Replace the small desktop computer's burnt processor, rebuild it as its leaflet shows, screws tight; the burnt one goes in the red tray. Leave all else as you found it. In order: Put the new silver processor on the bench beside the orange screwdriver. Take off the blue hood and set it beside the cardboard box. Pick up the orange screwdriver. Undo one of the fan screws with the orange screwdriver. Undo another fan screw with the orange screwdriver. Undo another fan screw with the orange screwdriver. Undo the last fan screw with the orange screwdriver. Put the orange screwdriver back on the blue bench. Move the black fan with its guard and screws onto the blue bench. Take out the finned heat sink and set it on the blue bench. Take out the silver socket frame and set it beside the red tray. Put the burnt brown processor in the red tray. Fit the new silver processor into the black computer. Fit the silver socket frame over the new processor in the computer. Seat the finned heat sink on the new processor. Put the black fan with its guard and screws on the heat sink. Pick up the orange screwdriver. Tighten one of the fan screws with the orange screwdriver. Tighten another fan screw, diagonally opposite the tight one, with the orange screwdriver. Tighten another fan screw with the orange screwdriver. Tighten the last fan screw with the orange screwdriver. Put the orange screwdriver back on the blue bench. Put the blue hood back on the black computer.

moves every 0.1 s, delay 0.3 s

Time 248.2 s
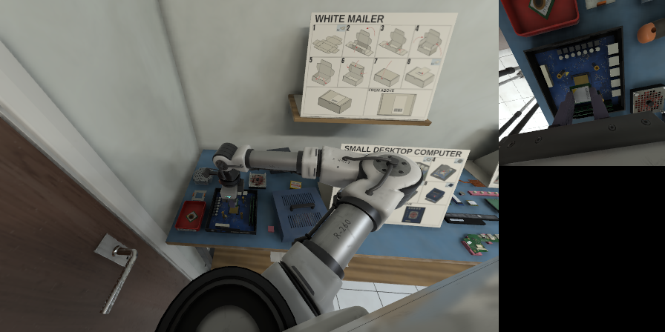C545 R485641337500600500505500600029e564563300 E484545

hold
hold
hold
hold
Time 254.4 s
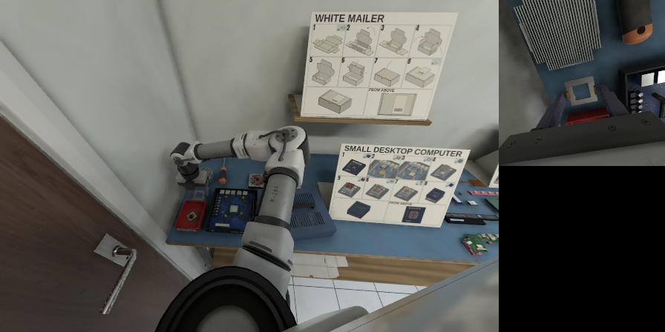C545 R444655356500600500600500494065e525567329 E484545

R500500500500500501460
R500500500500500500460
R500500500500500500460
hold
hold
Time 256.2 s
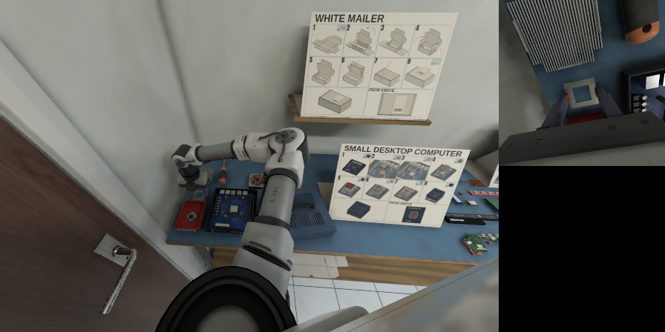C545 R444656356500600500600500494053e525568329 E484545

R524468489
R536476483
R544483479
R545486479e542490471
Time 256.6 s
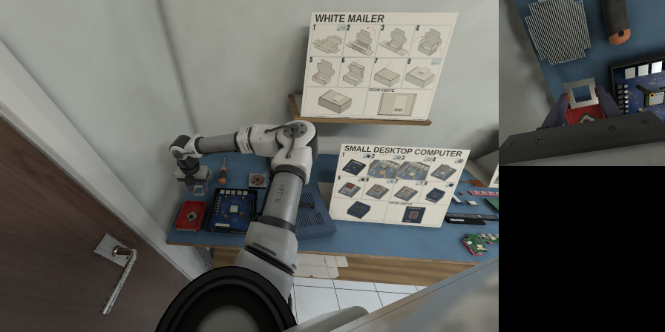C545 R448644355500600501600500494053e528562326 E484545

R546488479
R545489479
R541492480499499499500
R536498482
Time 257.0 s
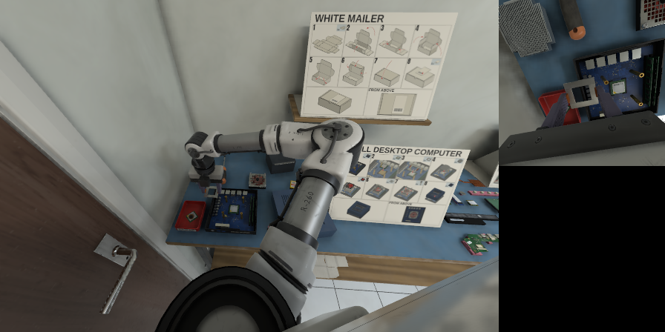C545 R465637346499600501600501494053e544555316 E484545

R526508488
R516516493
R507522496
R503524499
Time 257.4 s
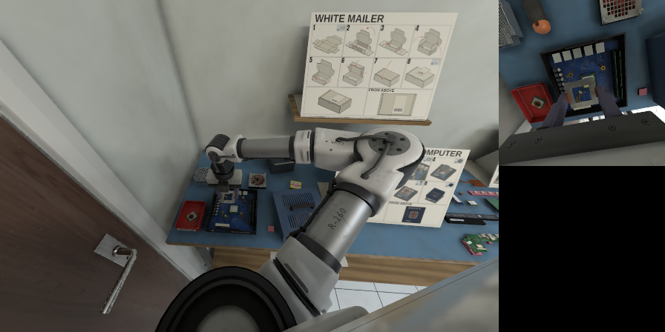C545 R482635338500600500600500495053e559552302 E484545

R500522500
R500517501
R500510500
R500504500
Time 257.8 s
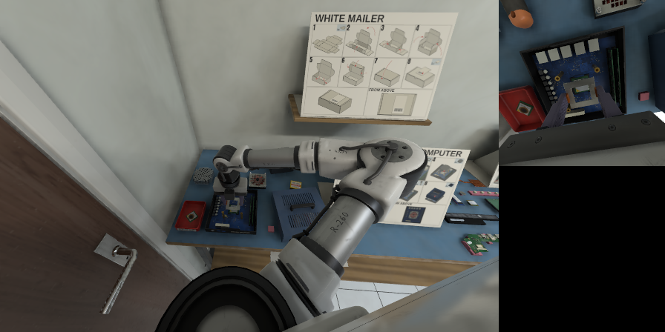C545 R485644337500600500600500495053e561555300 E484545

hold
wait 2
R499503500501500499500
R499507499502501498500
R499509498503501498500
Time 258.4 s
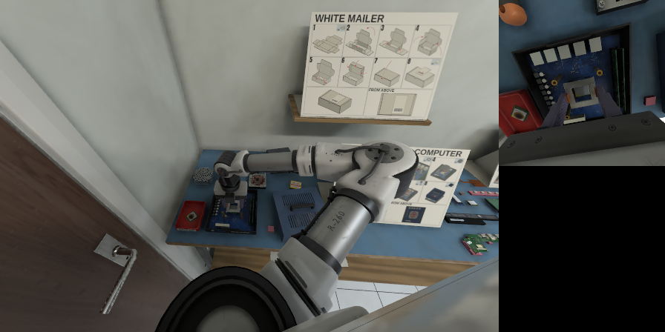C545 R484647337500600500600500495053e561558302 E484545

R499508498503500498500
R499507499
R499505500500500499500
R500504500
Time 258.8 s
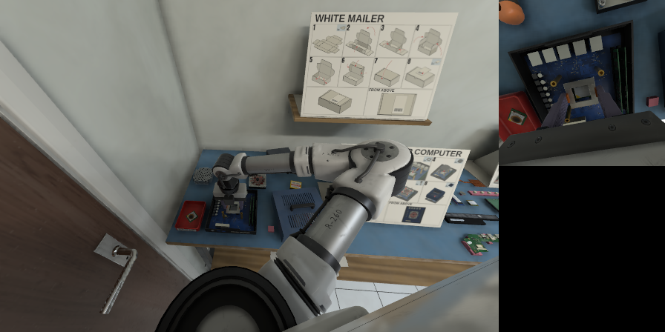C545 R484650336502600502600498494053e560558303 E484545

R501502500
R502501501
R503501503
R504501503
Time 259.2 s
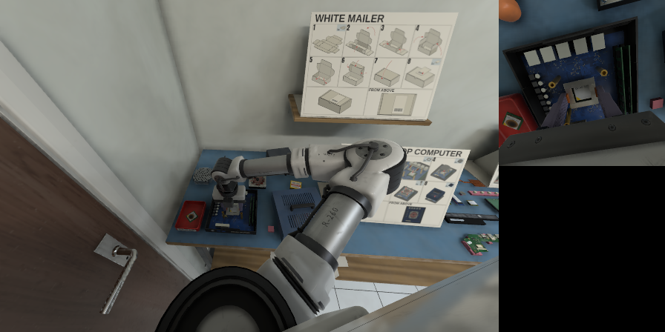C545 R484652336504600503600496494053e559559304 E484545

R503501503
R503501502499500501500
R503502502499500502500
R501502501499500502500
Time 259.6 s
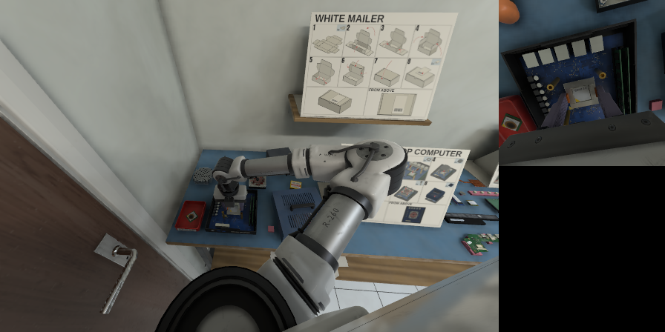C545 R485652337504600503600497494053e560559304 E484545

R500502500498500501500
R499501499
hold
R499500499500500500500
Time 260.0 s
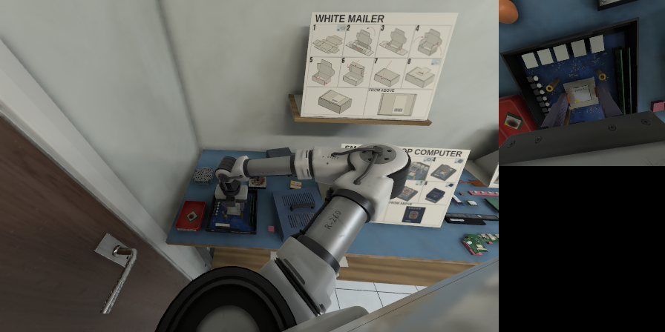C545 R485653337500600501600500494053e561560303 E484545

hold
hold
hold
R500500500500500500511
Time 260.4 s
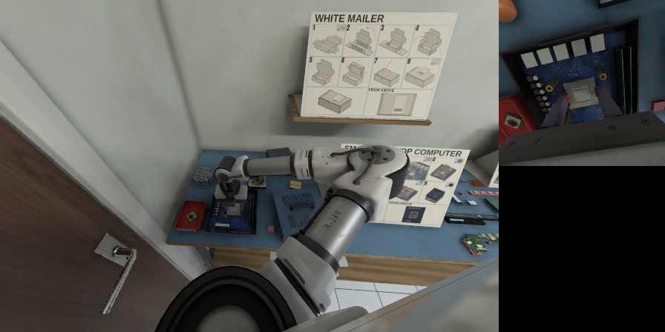C545 R484653337500600500600500494053e561560303 E484545

hold
hold
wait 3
R500496500
R500488500
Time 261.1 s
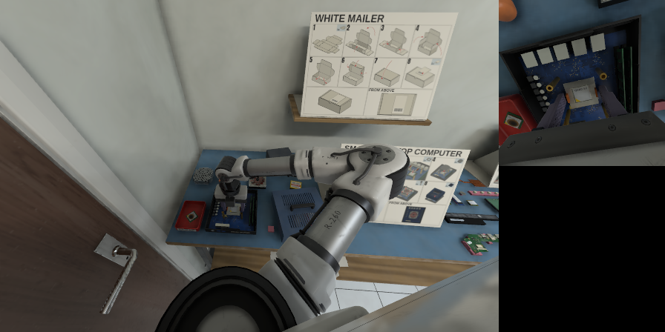C545 R484653337500600500600500494064e561560303 E484545

R500475500
R499463501
R493459508500500500505
R483464519
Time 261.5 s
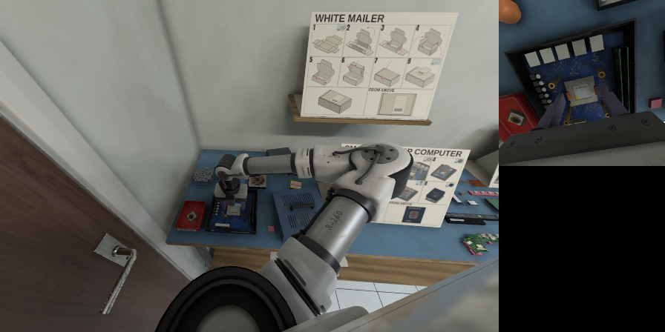C545 R484649337500600500600500494064e561559303 E484545

R473474530500500500511
R468486536
R465494539500500500516
R465497540
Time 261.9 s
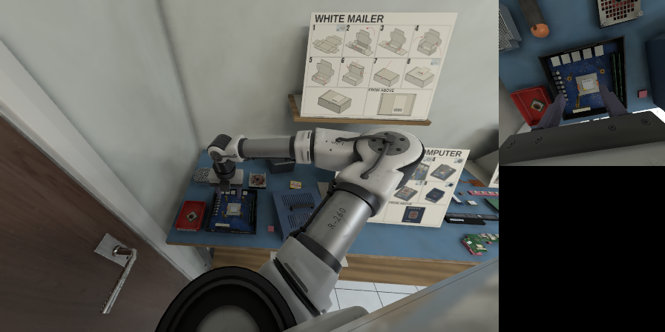C545 R480634342500600500600500494064e559552302 E484545

R465497540500500500506
R465497540
R465497540501500501506
R466497539
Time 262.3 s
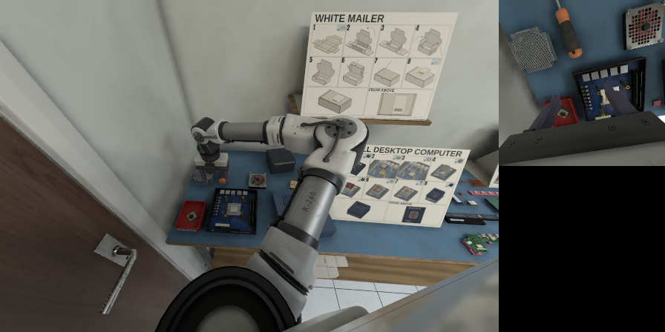C545 R466631358500600500600500494086e544553315 E484545

R471501535501500500503
R476508528
R485516519
R493522510
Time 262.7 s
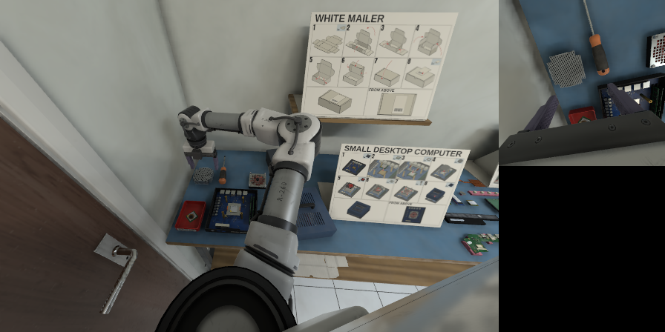C545 R451630375500600500600500494096e528556325 E484545

R498523504
R499520501
R500515500
hold
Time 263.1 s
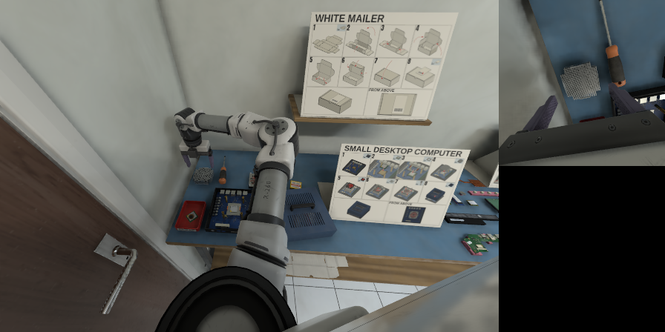C545 R446637382500600500600500494096e518562330 E484545

hold
hold
hold
hold
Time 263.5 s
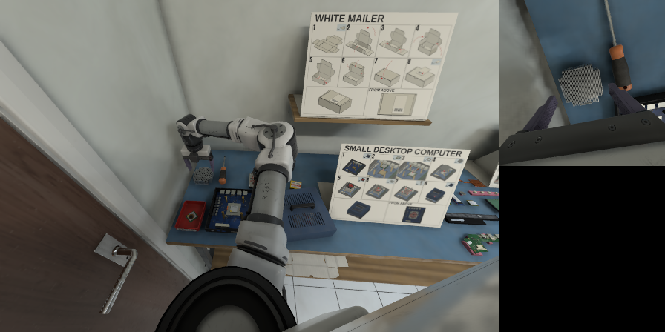C545 R446642382500600500600500494096e518565331 E484545

R500509500
R500517500
R500521500
R500518500
R500516500
R500513500
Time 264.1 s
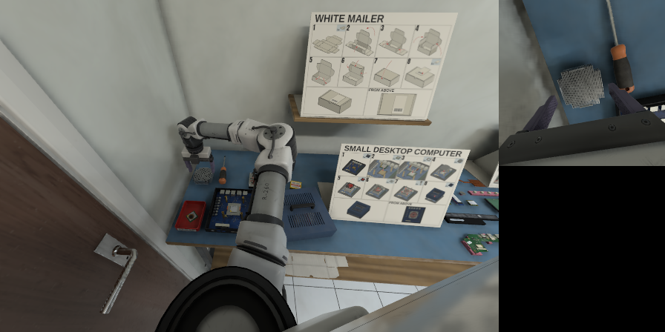C545 R446645382500600500600500494096e517566331 E484545

R500508500
R500503500
hold
R500500500500500500460
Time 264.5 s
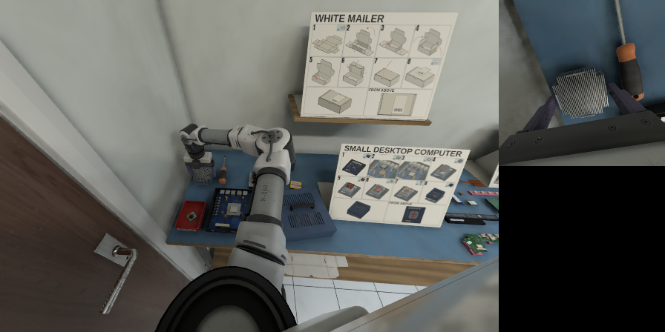C545 R446652382500600500600500494096e517570331 E484545

R500500500500500500460
R500500500500500500460
hold
R500500500500500500460
R500500500500500500490
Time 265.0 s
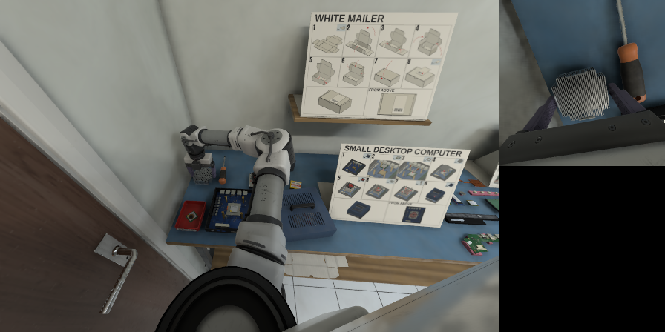C545 R446653382500600500600500494096e517570332 E484545

R500500500500500500490
R500500500500500500490
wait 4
R500491500
R501480499
R506467494
R513461485
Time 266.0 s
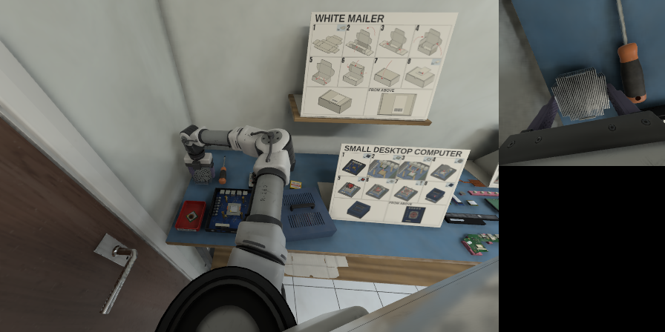C545 R446653382500600500600500494085e517570332 E484545

R523467474e533478485
R532478464e541483481
R536487459e544485477
R537489458e543483473
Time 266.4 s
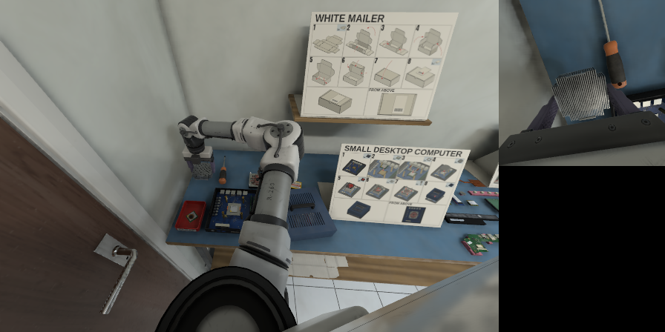C545 R449639377500600501600500494085e521563329 E484545

R537489458
R537489458
R537489458
R536491459e538498465
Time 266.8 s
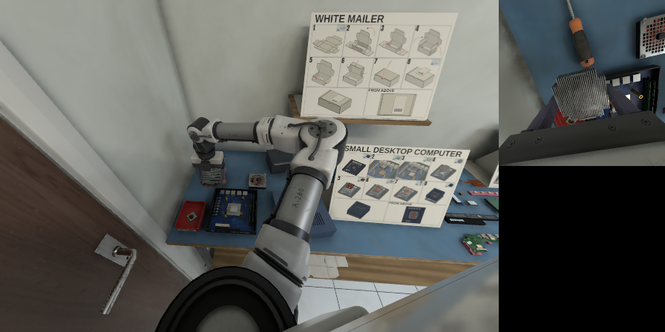C545 R464634361500600501600500494085e539556320 E484545

R531496464e535512470
R525504471499501500500e527514476
R516514482
R508522492
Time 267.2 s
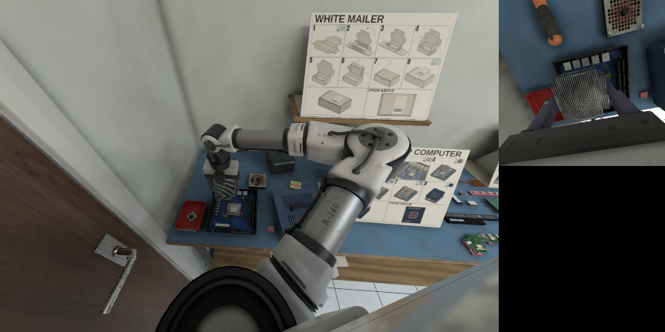C545 R479630344500600501600500494085e555551305 E484545

R502523497
R501519499
R500510500
hold
